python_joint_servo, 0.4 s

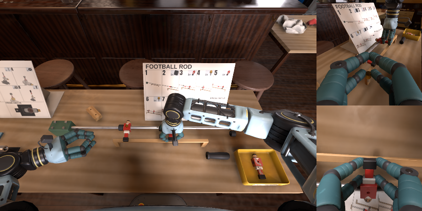R joints 56 27 -85 100 59 -85 -21, 392 -55 82, -2 0 -100, -7 100 0, 17, tips 19 -16 131, 19 18 131, -19 17 131, -19 -19 131. L joints -38 20 29 118 106 -73 3, 336 249 184, 51 -82 -27, -85 -53 0, 0, tips 19 5 131, 19 -6 131, -19 -13 131, -19 10 131. Torso joints 821. Base. Head 0 54. Camera 125 1 691, 58 0 -81, 0 -100 0
right.servo_j([0.974, 0.474, -1.484, 1.745, 1.033, -1.483, -0.363])
right.gripper.move(0.017)
right.move_thumb(0.019, -0.016, 0.131)
right.move_index(0.019, 0.018, 0.131)
right.move_middle(-0.019, 0.017, 0.131)
right.move_ring(-0.019, -0.019, 0.131)
left.servo_j([-0.668, 0.344, 0.500, 2.056, 1.854, -1.267, 0.059])
left.gripper.move(0.000)
left.move_thumb(0.019, 0.005, 0.131)
left.move_index(0.019, -0.006, 0.131)
left.move_middle(-0.019, -0.013, 0.131)
left.move_ring(-0.019, 0.010, 0.131)
torso.move(0.821)
base.move(0.000, 0.000, 0.000)
head.move(-0.001, 0.951)

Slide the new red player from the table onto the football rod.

right.servo_j([0.974, 0.298, -1.494, 1.633, 0.988, -1.497, -0.294])
right.gripper.move(0.003)
right.move_thumb(0.019, 0.003, 0.122)
right.move_index(0.019, -0.012, 0.115)
right.move_middle(-0.019, -0.014, 0.114)
right.move_ring(-0.019, 0.011, 0.116)
left.move_thumb(0.019, -0.003, 0.128)
left.move_index(0.019, 0.006, 0.126)
left.move_middle(-0.019, -0.002, 0.127)
left.move_ring(-0.019, -0.002, 0.126)
head.move(0.000, 0.949)
